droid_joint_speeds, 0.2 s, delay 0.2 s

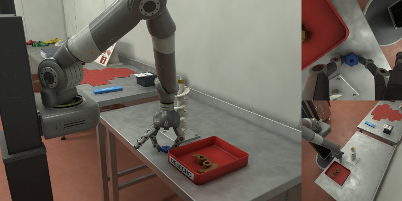R joints 51 48 44 130 -81 38 -103, 445 -69 27, 0 0 -100, -80 60 0, 39, tips 0 -32 176, 30 124 157, 0 30 179, -30 122 160. Torso joints 742. Camera -141 -956 610, 47 82 -33, 86 -50 -1

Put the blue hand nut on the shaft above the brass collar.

[0.00, 0.00, 0.00, 0.00, 0.00, 0.00, 0.00, 0.86, 0.000, 0.042, -0.019, 0.000, -0.019, 0.011, 0.000, -0.058, -0.034, 0.000, -0.036, 0.025, 0.000]
